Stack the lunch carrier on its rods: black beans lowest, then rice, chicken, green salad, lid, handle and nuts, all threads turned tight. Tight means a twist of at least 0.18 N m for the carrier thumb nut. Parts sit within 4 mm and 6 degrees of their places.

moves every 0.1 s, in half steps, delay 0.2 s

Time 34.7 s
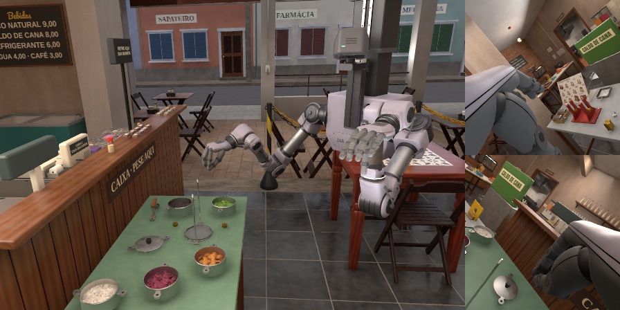C518 R471627587457587478422451460000t513539623i521548625m505549625r489551622l471552609e551651653 L578577451459582461563557553096t515512623i526395624m505394625r484394622l460398603e616629499

R491496511500508500500t501501499m500502500r500502500l500502500
R482492520500516500500t501494500i501511502m500508500r499509501l498508500
R473490531500526500500t500487501i502518502m500515501r499514501l498511500
R466488538500534500500t500487501i502519501m500512500r499510500l497513500
R465486542500536500500m500511500r499508499
R465486542500536500500t501496500i501506499r500505499l499505500
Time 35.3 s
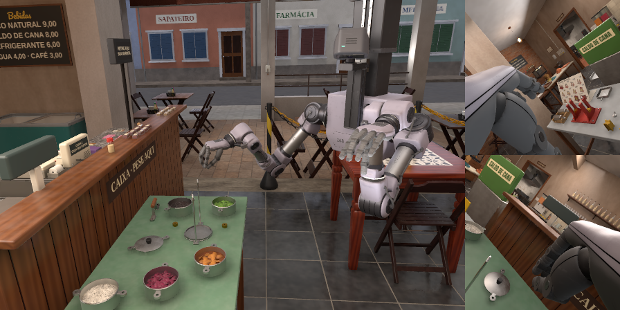C518 R466625593454587484417451473014t514531624i522560628m505560625r488561622l469561609e549650650 L578577451459582461563557553096t515512623i526395624m505394625r484394622l460398603e616629499

R463496545502536500500t501499500
R463506543502536500500i500500499l500501500
R463524543500536502500
R462540541500536502500t500501500i500499499
R463562543502536500500
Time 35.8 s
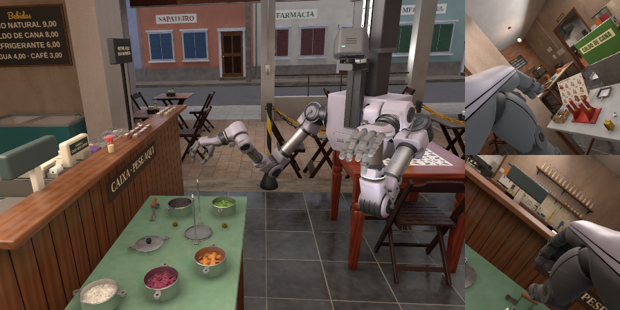C518 R457624605452588499412452499028t515525624i522569626m505568625r487568621l468568610e546649645 L578577451459582460563557553096t515512623i526395624m505394625r484394622l460398603e616629499

R463574543502536500500
R464582540500534500500
R466588538500534500500
R468590536502530502500
R471590531500526502500
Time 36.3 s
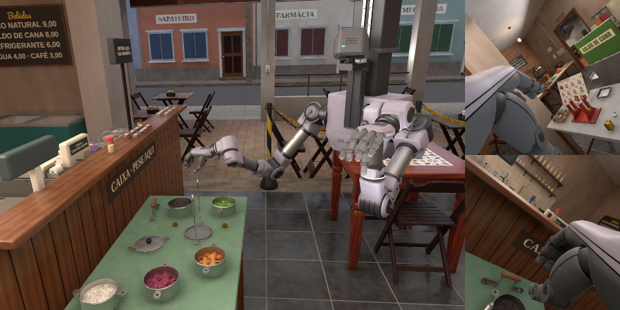C518 R447641617454588515417452528027t515526624i522568625m505568625r487568621l467568609e549651643 L578577451459582461563557553096t515512623i526395624m505394625r484394622l460398603e616629499

R477594527500522500500
R480596522500518500500
R487596514500512500500
R495594507500506500500
R498572502
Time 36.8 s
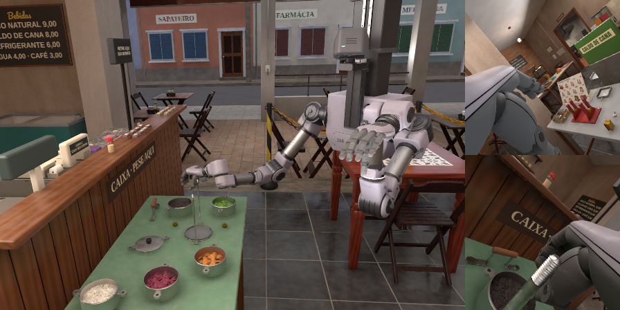C518 R440666626459588526426452547027t515526624i522568625m505568625r487568621l467568609e550653638 L578577451459582460563557553096t515512623i526395624m505394625r484394622l460398603e616629499

R500552502
R500524500500500500500
hold
hold
hold
